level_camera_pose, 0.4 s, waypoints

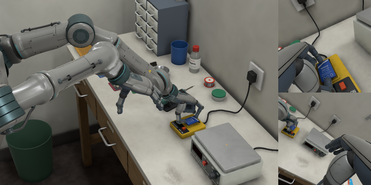R -2 828 1081, 0 100 0, 95 0 31, 93, tips 15 -10 122, 21 103 119, 4 105 123, -13 105 119, -28 101 98. L 193 1117 1363, 16 96 -23, -87 2 -49, 19, tips 16 -20 106, 17 -76 105, 7 -33 70, -8 -28 64, -17 -31 56. Camera 1148, 0 58 81, 100 0 0
R500707520500600500595500531093t500500500i500500500m500500500r500500500l500500500 L548779591516596477413502451019t500500500i500500500m500500500r500500500l500500500

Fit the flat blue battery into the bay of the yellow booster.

L548781591516596477413503451004t500489496i502512496m500500501r499500499l501500501
